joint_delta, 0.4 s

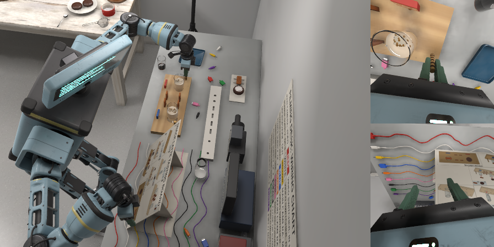R joints 86 76 -38 129 93 -106 34, 390 -366 235, 13 2 -99, -25 97 -1, 72. L joints 93 78 -73 92 85 -84 13, 461 528 75, -1 0 -100, 1 100 0, 11. Torso joints 403. Base. Camera 629 -853 1492, -7 59 -80, 99 15 2

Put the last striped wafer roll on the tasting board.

L500500500500500500500515 B500500500
